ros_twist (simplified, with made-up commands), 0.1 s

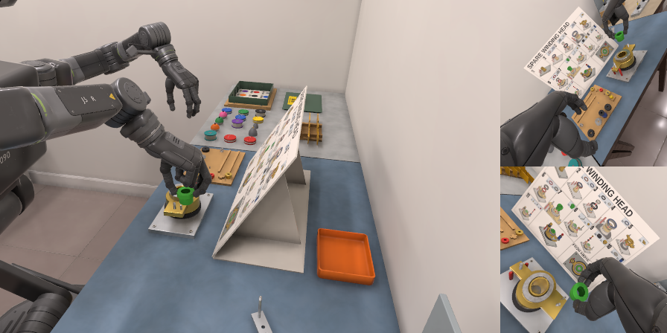R 500 -92 122, 0 -1 -100, 100 7 0, 31, tips 14 23 124, 24 68 125, 6 69 125, -10 42 56, -22 42 51. L 434 274 162, 0 0 -100, -81 58 0, 61, tips 15 -9 124, 24 -85 126, 6 -85 125, -10 -40 66, -21 -40 59. Base. Camera 619 -703 533, 2 87 -50, 100 -1 3

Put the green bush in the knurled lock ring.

right_twist: {linear: {x: -0.040, y: 0.124, z: 0.002}, angular: {x: 0.01, y: 0.00, z: 0.31}}
right_gripper: {position: 0.016}
right_thumb: {thumb_x: 0.000, thumb_y: 0.000, thumb_z: 0.000}
right_index: {index_x: 0.000, index_y: 0.000, index_z: 0.000}
right_middle: {middle_x: 0.000, middle_y: 0.000, middle_z: 0.000}
right_ring: {ring_x: 0.000, ring_y: 0.000, ring_z: 0.000}
right_little: {little_x: 0.000, little_y: 0.000, little_z: 0.000}
left_twist: {linear: {x: 0.000, y: 0.000, z: 0.000}, angular: {x: 0.00, y: 0.00, z: 0.00}}
left_gripper: {position: 0.061}
left_thumb: {thumb_x: 0.000, thumb_y: 0.000, thumb_z: 0.000}
left_index: {index_x: 0.000, index_y: 0.000, index_z: 0.000}
left_middle: {middle_x: 0.000, middle_y: 0.000, middle_z: 0.000}
left_ring: {ring_x: 0.000, ring_y: 0.000, ring_z: 0.000}
left_little: {little_x: 0.000, little_y: 0.000, little_z: 0.000}
cmd_vel: {linear: {x: 0.000, y: 0.000}, angular: {z: 0.00}}
